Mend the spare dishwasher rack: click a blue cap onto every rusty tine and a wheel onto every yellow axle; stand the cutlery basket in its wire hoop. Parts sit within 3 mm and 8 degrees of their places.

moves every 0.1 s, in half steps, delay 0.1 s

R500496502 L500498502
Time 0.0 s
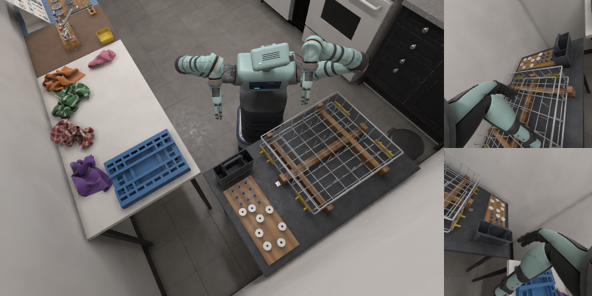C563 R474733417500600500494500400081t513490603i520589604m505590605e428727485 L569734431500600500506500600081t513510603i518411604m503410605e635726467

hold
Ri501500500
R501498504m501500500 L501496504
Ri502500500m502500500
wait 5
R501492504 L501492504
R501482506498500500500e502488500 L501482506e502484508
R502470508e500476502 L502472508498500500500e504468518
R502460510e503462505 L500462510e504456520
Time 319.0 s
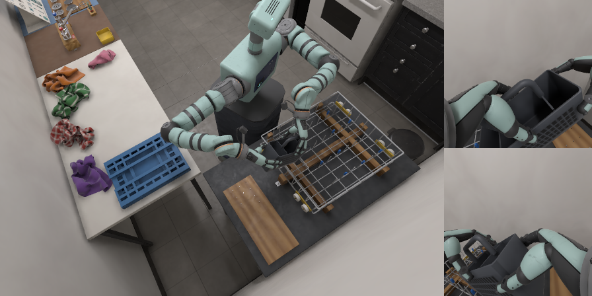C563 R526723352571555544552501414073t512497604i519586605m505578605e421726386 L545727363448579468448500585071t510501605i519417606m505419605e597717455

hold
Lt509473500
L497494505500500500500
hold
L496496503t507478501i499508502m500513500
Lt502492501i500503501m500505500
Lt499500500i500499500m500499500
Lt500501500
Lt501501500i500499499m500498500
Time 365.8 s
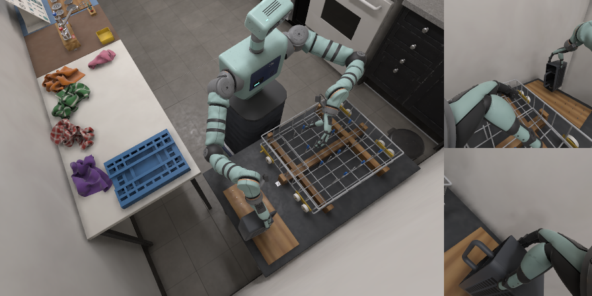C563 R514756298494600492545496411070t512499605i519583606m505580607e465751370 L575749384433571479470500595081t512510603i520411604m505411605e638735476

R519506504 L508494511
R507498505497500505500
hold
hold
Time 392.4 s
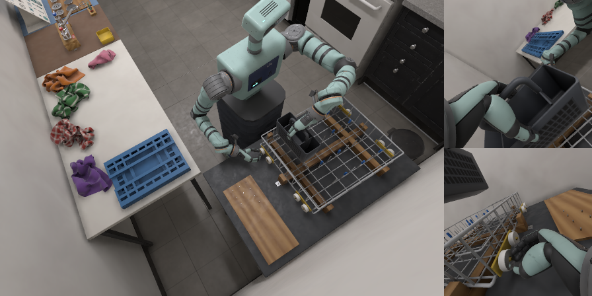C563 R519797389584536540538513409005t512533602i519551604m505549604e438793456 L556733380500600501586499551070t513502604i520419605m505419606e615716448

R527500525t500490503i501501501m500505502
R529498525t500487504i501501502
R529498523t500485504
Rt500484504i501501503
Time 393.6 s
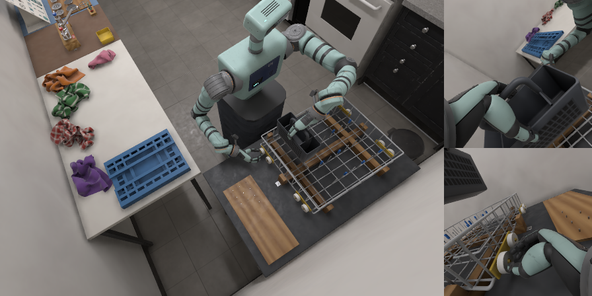C563 R519797388585536539537513408015t511526604i521554607m505553605e438793456 L557733380500600501586499551070t513502604i520419605m505419606e614716448

R484492489t505473500i499509499m500511500 L494528499
R472478463t504473497i499511498m500515500 L487546496
R466460433t499496499i499508499e473492426 L482560493498502500500
R469446418t498507499e476488409 L484564491
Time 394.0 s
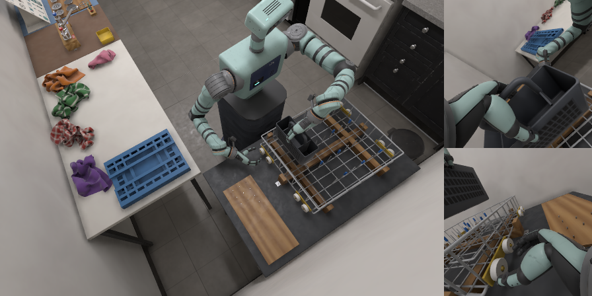C563 R515794382584536540538513408053t515499604i521565606m505564605e434792451 L555741380500600500586500551070t513502604i520419605m505419606e613720447

R475442415t498511500e479482404 L491562496500500500500
R477440417t499508500e484474407 L498554500
R480438420e488470411 L503546505
R483444434e493472426 L502530508
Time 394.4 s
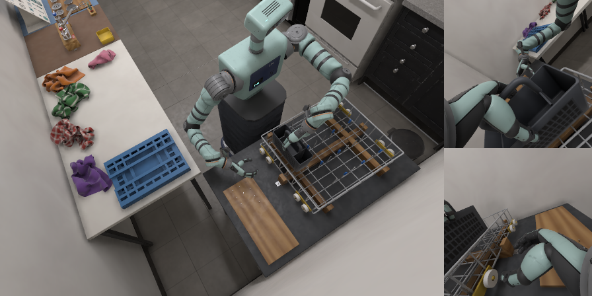C563 R509782363584536540538513408046t513510604i520568605m505568605e429788430 L553755378500600500586500550070t513502604i520419605m505419606e613729447

R486458450
R492474469 L498498502
R496488491
hold
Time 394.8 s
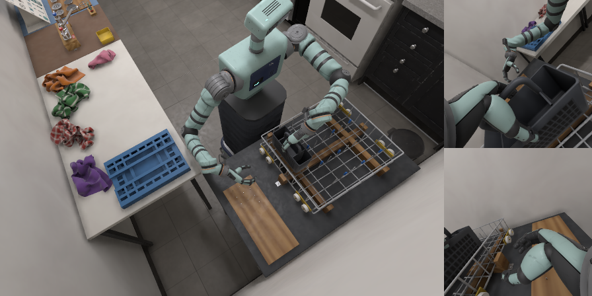C563 R506774352584536540538513408045t513511604i520568605m505568605e428782418 L553758378500600500586500550070t513502604i520419605m505419606e613732447

R501496504
hold
L503502505500500502500
L503512505501500506500
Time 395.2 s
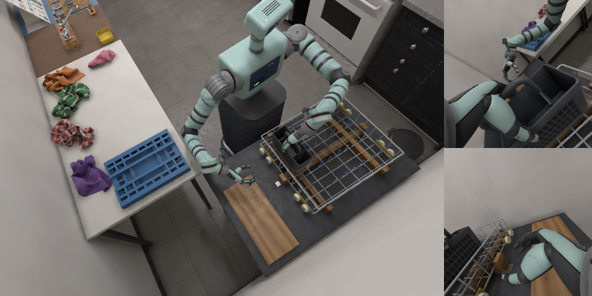C563 R506774353585536540538513408045t513511604i520568605m505568605e428782418 L553758378500600500586500550070t513502604i520419605m505419606e613732447

L503526505499502506500
L503540504
L501544504500500500500
L499540504
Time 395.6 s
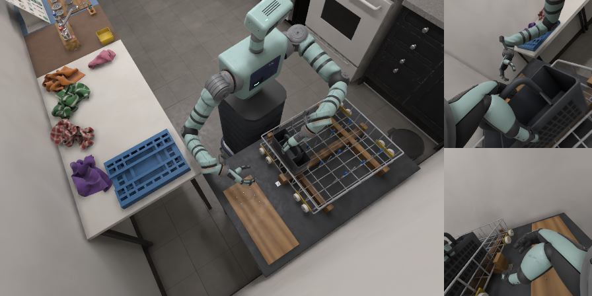C563 R506774352585536540538513408045t513511604i520568605m505568605e428782418 L554766379497600500587503550070t513502604i520419605m505419606e613737449

L499526504
L501508504
hold
L501496504
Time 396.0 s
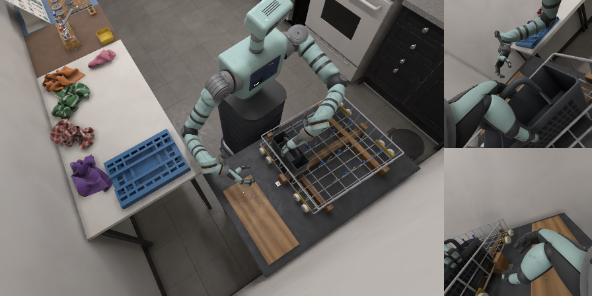C563 R506774352585536540538513408045t513511604i520568605m505568605e428782418 L554771379497600500587502550070t513502604i520419605m505419606e613741450

hold
L500498502
L500500502496498499500
L498504502
L501504504498500498500t501476500m499511499
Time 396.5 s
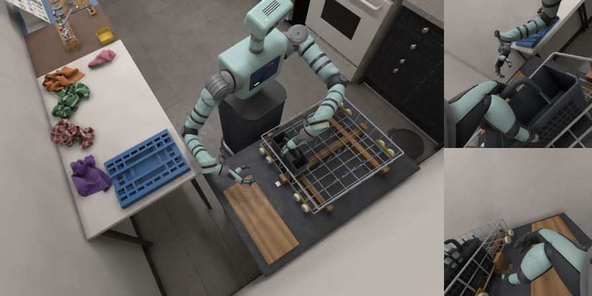C563 R506774352585536540538513408045t513511604i520568605m505568605e428782418 L554772379497600499586503550070t513502604i520419605m505419606e613742450

L501502504t500488501i500506501m500505500
Lt500501500i500499500m501500500
Lm500499500
Lt500501500i500498500m500498500
Lt500501500i500498500m500498500
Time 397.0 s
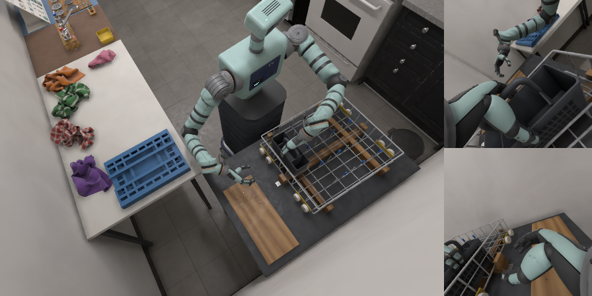C563 R506774353585536540538513408045t513511604i520568605m505568605e428782418 L554773379498600498586503550075t513505604i520417605m505417605e613743450

Lt500502500i500497500m500497500
Lt500503500i500497500m500497500
hold
hold
hold
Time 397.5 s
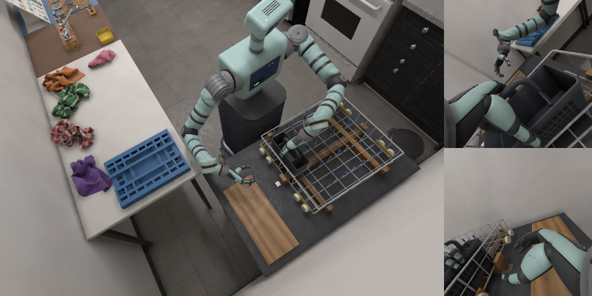C563 R506774353585536540538513408045t513511604i520568605m505568605e428782418 L554773379498600498586503550081t513508604i520413605m505414605e613743450

hold
Li500501500
hold
Li500501500
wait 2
L501478504
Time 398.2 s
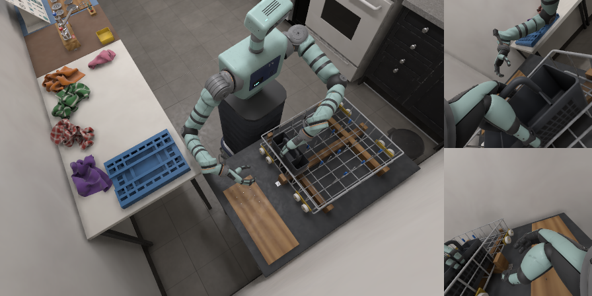C563 R506774353585536540538513408045t513511604i520568605m505568605e428782418 L554773379498600498586503550081t513508604i520414605m505414605e613743450

L501458504
L499436504
L501420504m500499500
L510412508
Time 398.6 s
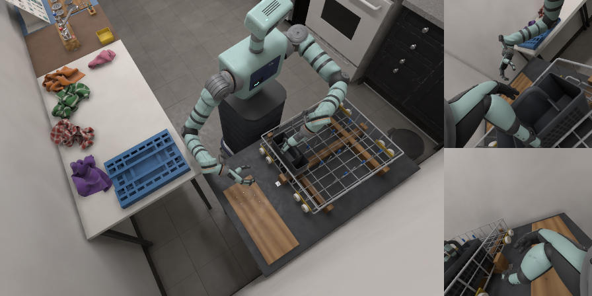C563 R506774353585536540538513408045t513511604i520568605m505568605e428782418 L554763379498600498586503550081t513508604i520414605m505414605e614738449

L524414516
L535422524
L542432528
L540448525
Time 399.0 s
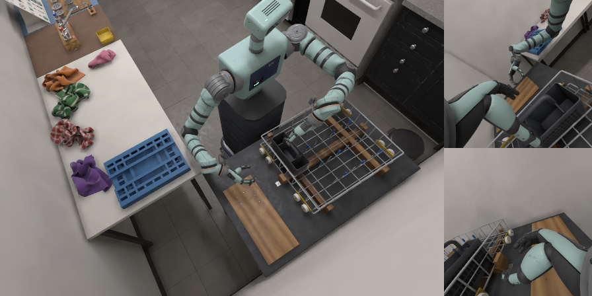C563 R506774353585536540538513408045t513511604i520568605m505568605e428782418 L561744383498600498586503550081t513508604i520414605m505414606e619725452

L528464519
L515480511
hold
hold
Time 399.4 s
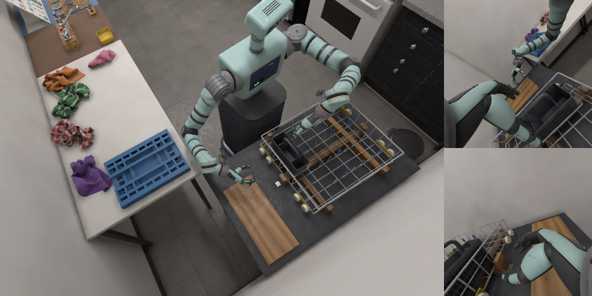C563 R506774353585536540538513408045t513511604i520568605m505568605e428782418 L564739385498600498586503550081t513508604i520414605m505414606e621722454

hold
hold
hold
hold
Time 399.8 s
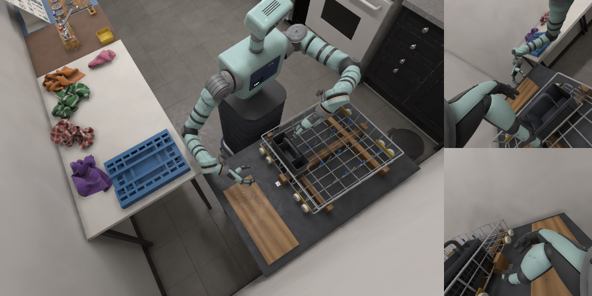C563 R506774353585536540538513408045t513511604i520568605m505568605e428782418 L564739385498600498586503550081t513508604i520414605m505414606e621722454

hold
hold
hold
hold
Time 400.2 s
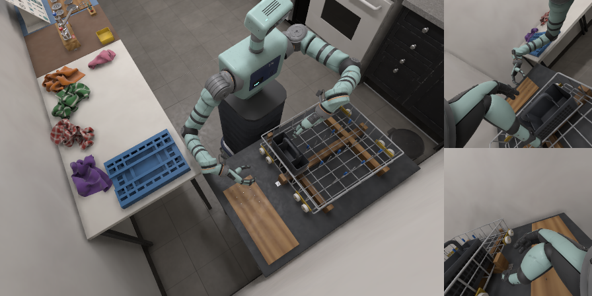C563 R506774353585536540538513408045t513511604i520568605m505568605e428782418 L564739385498600498586503550081t513508604i520414605m505414606e621722454

done
